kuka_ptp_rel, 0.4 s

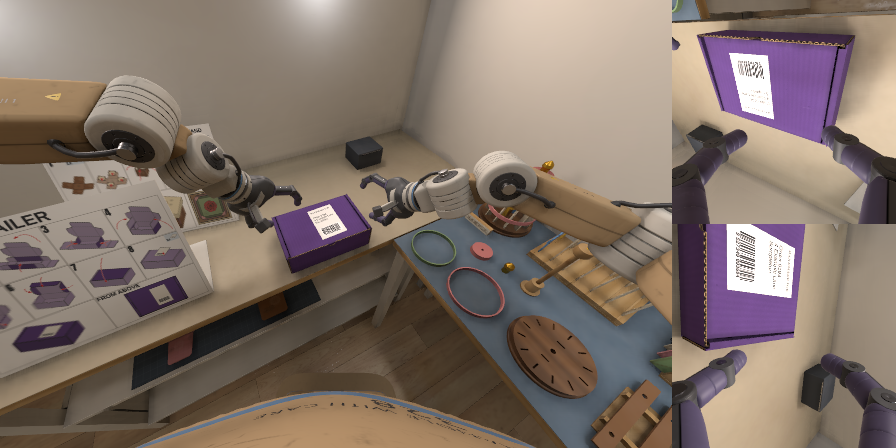R joints 69 34 -70 103 -48 -34 102, 533 -87 960, 61 47 -64, 56 31 77, 66, tips 0 -42 146, 0 41 147. L joints 108 31 -105 113 -57 -12 110, 467 126 984, 43 -30 -85, -38 80 -47, 66, tips 0 42 146, 0 -41 147. Torso joints 498. Base. Head 0 49. Camera 101 0 1364, 66 0 -75, 0 -100 0

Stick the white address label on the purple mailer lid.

END
